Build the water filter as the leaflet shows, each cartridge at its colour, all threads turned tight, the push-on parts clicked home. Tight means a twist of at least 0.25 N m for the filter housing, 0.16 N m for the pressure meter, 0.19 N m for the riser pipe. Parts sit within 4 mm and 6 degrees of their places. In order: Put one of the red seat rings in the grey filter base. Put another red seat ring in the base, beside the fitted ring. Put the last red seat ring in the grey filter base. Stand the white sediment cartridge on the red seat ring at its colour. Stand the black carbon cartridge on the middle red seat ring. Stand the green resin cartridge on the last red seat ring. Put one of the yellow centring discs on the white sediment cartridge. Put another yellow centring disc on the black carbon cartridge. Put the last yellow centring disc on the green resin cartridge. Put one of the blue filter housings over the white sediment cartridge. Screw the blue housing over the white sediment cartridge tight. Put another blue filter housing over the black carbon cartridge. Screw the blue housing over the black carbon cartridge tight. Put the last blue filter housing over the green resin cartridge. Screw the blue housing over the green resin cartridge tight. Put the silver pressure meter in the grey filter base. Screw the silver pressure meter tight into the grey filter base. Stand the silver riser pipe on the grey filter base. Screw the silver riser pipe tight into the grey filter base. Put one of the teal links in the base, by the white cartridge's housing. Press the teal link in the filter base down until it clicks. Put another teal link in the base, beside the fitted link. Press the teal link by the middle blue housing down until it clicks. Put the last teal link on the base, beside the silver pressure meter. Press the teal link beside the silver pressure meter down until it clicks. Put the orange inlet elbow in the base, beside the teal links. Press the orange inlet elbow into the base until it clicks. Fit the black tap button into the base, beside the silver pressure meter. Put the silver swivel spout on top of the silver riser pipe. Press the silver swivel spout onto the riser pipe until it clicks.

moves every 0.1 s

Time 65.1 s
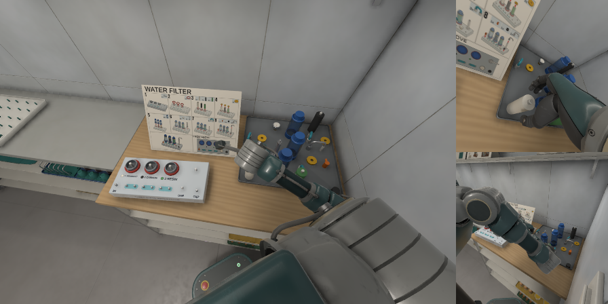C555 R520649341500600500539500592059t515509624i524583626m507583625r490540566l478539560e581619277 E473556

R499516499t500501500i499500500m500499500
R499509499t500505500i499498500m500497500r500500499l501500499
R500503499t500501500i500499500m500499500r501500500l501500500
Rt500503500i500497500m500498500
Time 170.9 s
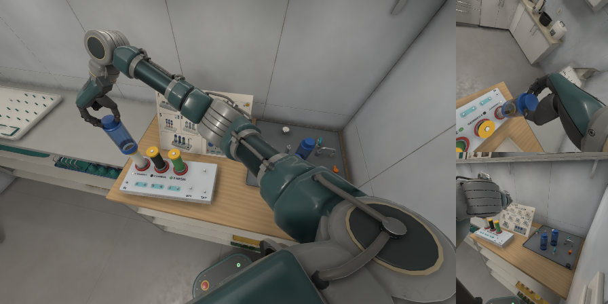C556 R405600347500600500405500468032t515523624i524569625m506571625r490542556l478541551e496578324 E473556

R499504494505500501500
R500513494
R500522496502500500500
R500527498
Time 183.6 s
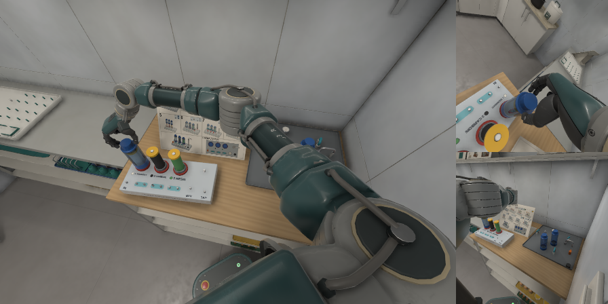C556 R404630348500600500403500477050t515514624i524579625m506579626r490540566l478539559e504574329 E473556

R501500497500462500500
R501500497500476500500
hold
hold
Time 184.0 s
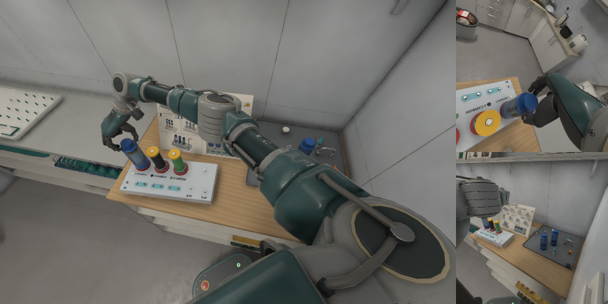C556 R404631348500600500417500444050t515514624i524579625m506579626r490540566l478539559e494573324 E473556

R501499499
hold
Rt500501500i500499500m500498500
Rt500507500i500493500m500492500
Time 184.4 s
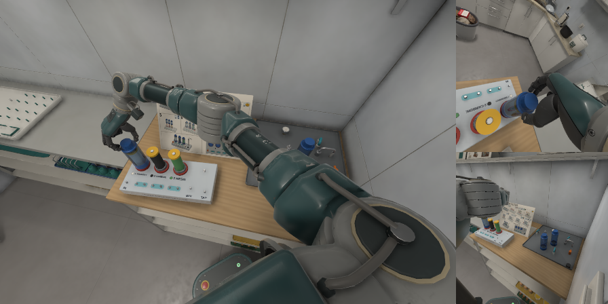C556 R404630348500600500417500444050t515514624i524579625m506579626r490540566l478539559e493573324 E473556

R501499497t500512500i500488500m500487500
Rt500512500i500488500
R501499498t500504500i500494500m500499499
Rt501504499i499498499m500496498
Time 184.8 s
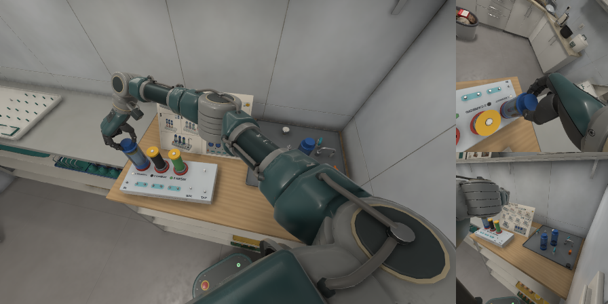C556 R404630348500600500417500444035t515521625i524570626m506571626r490540566l478539559e494573324 E473556

R501500499500501500500t501511497i499496498m500493497r500500497l501500498
R501500499500513500500t502514496i499494498m500491497e515500508
R500499500501529500500t501511498m500492498r500500497l501500497
R501498500501540501500m500493498r500500497
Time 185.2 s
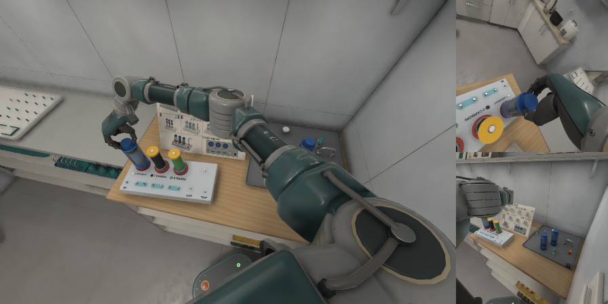C556 R404630348501600500408501460033t515522624i524570625m506571626r490540563l479539557e500573328 E473556

R500498499500541501500t501513498i499493499m500492498r500500497l501500498
R499499499500540501500t501514497m500491497r500500497l500500498
R499499500500539501500t501516496i498491498m499490496r500500497l500500498
R499498500501538501500m499490497l500500498
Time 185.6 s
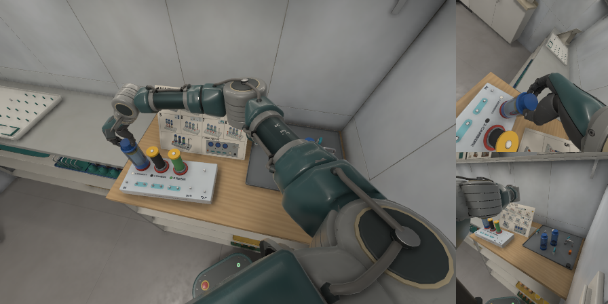C556 R404630348500600500402500520033t515522624i524570625m506570625r490540559l479539554e509569333 E473556

R499499500500538501500r500501497l500501498
R499499500500541500500i499492498l500501498
R499499500500547500500
R499499500501552500500
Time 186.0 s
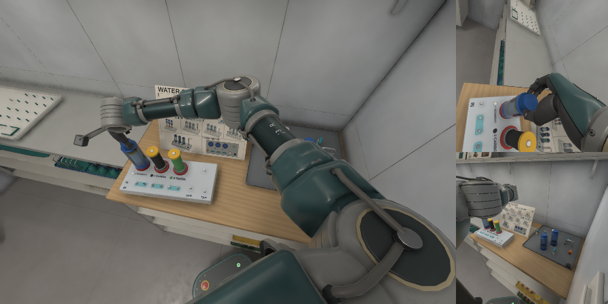C555 R404631348501600500430501572033t515522624i524570625m506570626r490541557l478540552e506568332 E473556

R499499500501554501500r500501499l500501499
R499499500501555500500e457504477
R499499500500555500500
R499499499501554500500m500493497r499502499
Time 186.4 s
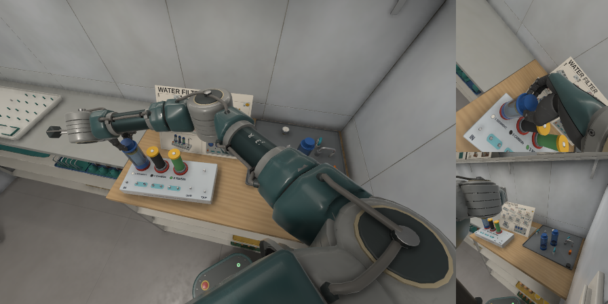C555 R404631349500600499498501600033t513521624i524568625m506569626r490541556l478541551e490570324 E473556

R500499498501550500500
R500498498500544500500
R501499498500529500500t505518496i499495499m500492497
hold
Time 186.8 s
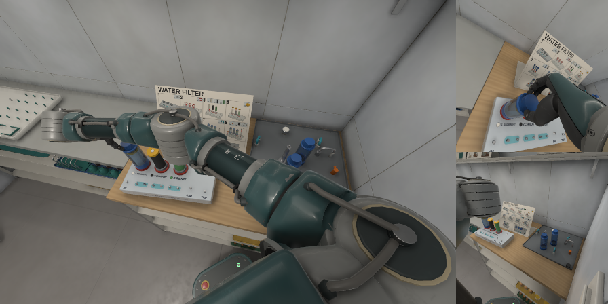C555 R404631349500600500547500588033t513522624i524569625m506570625r490543556l478541551e475571310 E473556

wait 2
Rt502510498i500496499m500495498
Rt500501500i500499500m500499500
Rt500499500i500501500m500501500
R500498499500498500500t500498500i500502500m500502500
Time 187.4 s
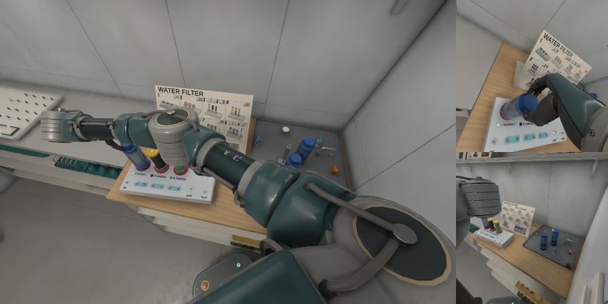C555 R404631348500600500547500588036t513520624i524571625m506571626r490543556l478541551e474571309 E473556

R500499499500483500500t500498500i500502500m500502500e515499517
R500499499500467500500t500498500i500503500m500502500
R502501499500455499500t500494500i500508500m500507499r500499502l500499502
R502500499500450499500t501495500r500498506l500499503e544498534
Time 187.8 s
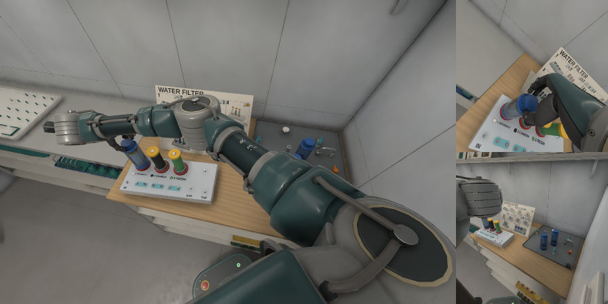C556 R404631348501600501503499600046t513516624i524577626m506577625r490542557l478541552e484571319 E473556

R501500499499448500500m500505500r500499505l501497504
R501499499499447500500t501499500r500499503l501499505e543495526
R501499498499447500500t501500500r500498504
R501499499500446500500m500499500l500500503
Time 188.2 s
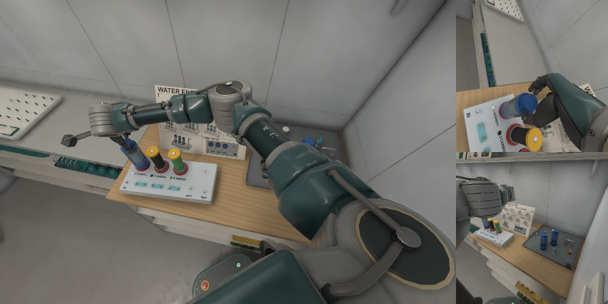C556 R404631348501600500435501576051t515514624i524579625m506580626r490540563l478539557e501569329 E473556

R500499499500450501500e525494511
R500499499500456501500r500500502l500500502
R499498499500461501500l501500501
R500500499499462500500r500501501
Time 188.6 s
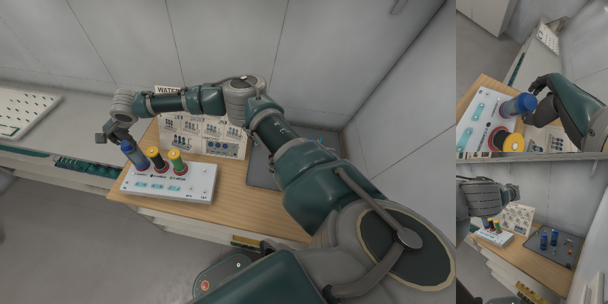C556 R404631348500600501403500525050t515514624i524579625m506579626r490539565l479539559e509568333 E473556

R500500499499463500500r500501501
R500499498500465500500
R500500498500476501500
R500499498500489501500
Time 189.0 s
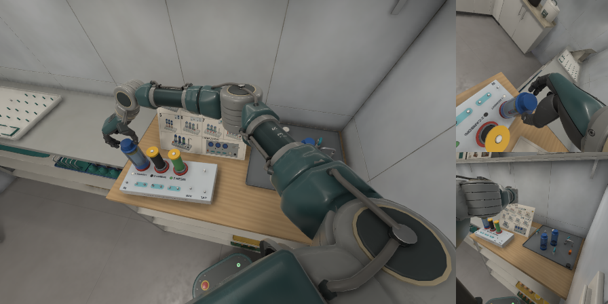C556 R404631348499600500401499486050t515514624i524579625m506579626r490540566l479539559e507572331 E473556

R500500498500497500500
hold
hold
R500500497t500505500i500495500m500495500
Rt500511500i500489500m500489500
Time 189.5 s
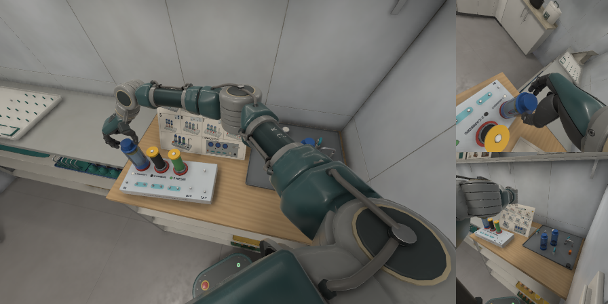C556 R404631348499600500401499485049t515515624i524579625m506578626r490540566l479539559e506572331 E473556

R500500497t500512500i500488500m500488500
R500499498500501500500t500510500i500494500m500494500
Rt501500500i500499500m500498499
R500500498500503500500t501507498i499497499m500496498r500500499l500500499
